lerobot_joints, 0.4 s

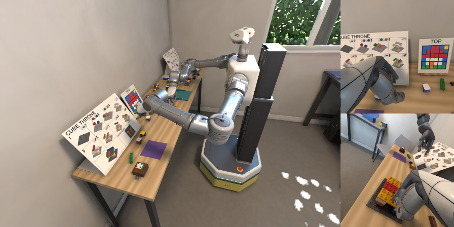R joints 76 30 -71 113 73 -55 22, 501 145 63, -10 3 -99, 18 98 1, 0, tips 22 47 87, 19 47 133, 6 47 80, -11 44 72. L joints 18 85 -7 99 -93 55 -135, 598 431 163, 16 -47 -87, -94 -34 1, 25, tips 14 -22 134, 16 -79 136, 7 -47 80, -11 -43 71. Torso joints 546. Base. Camera 168 1149 711, 29 -77 -56, -95 -30 -7
{"right_j1.pos": 75.8, "right_j2.pos": 29.7, "right_j3.pos": -71.2, "right_j4.pos": 113.5, "right_j5.pos": 73.4, "right_j6.pos": -55.2, "right_j7.pos": 21.8, "right_grip.pos": 0, "right_thumb_x.pos": 22.4, "right_thumb_y.pos": 47.0, "right_thumb_z.pos": 86.8, "right_index_x.pos": 19.4, "right_index_y.pos": 46.8, "right_index_z.pos": 132.8, "right_middle_x.pos": 6.2, "right_middle_y.pos": 46.8, "right_middle_z.pos": 80.1, "right_ring_x.pos": -10.9, "right_ring_y.pos": 43.6, "right_ring_z.pos": 71.7, "left_j1.pos": 17.7, "left_j2.pos": 85.3, "left_j3.pos": -6.7, "left_j4.pos": 98.6, "left_j5.pos": -93.1, "left_j6.pos": 54.9, "left_j7.pos": -135.2, "left_grip.pos": 24, "left_thumb_x.pos": 13.9, "left_thumb_y.pos": -21.9, "left_thumb_z.pos": 133.9, "left_index_x.pos": 16.0, "left_index_y.pos": -79.2, "left_index_z.pos": 135.6, "left_middle_x.pos": 7.1, "left_middle_y.pos": -47.2, "left_middle_z.pos": 79.5, "left_ring_x.pos": -10.9, "left_ring_y.pos": -43.1, "left_ring_z.pos": 71.0, "t1.pos": 546.0, "forward.pos": 0.0, "left.pos": 0.0, "turn_left.pos": 0.0}

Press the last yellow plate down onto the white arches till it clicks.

{"right_j1.pos": 76.8, "right_j2.pos": 30.2, "right_j3.pos": -70.6, "right_j4.pos": 114.3, "right_j5.pos": 74.8, "right_j6.pos": -56.6, "right_j7.pos": 22.3, "right_grip.pos": 0, "right_thumb_x.pos": 22.5, "right_thumb_y.pos": 47.7, "right_thumb_z.pos": 87.3, "right_index_x.pos": 18.4, "right_index_y.pos": 53.4, "right_index_z.pos": 134.7, "right_middle_x.pos": 6.2, "right_middle_y.pos": 46.8, "right_middle_z.pos": 80.0, "right_ring_x.pos": -11.0, "right_ring_y.pos": 43.6, "right_ring_z.pos": 72.2, "left_j1.pos": 17.8, "left_j2.pos": 85.5, "left_j3.pos": -6.5, "left_j4.pos": 98.7, "left_j5.pos": -92.9, "left_j6.pos": 55.1, "left_j7.pos": -135.1, "left_grip.pos": 24, "left_thumb_x.pos": 13.8, "left_thumb_y.pos": -21.3, "left_thumb_z.pos": 133.8, "left_index_x.pos": 15.9, "left_index_y.pos": -78.9, "left_index_z.pos": 135.6, "left_middle_x.pos": 7.0, "left_middle_y.pos": -47.5, "left_middle_z.pos": 79.3, "left_ring_x.pos": -10.9, "left_ring_y.pos": -43.1, "left_ring_z.pos": 71.1, "t1.pos": 544.6, "forward.pos": -0.2, "left.pos": 0.1, "turn_left.pos": 0.0}
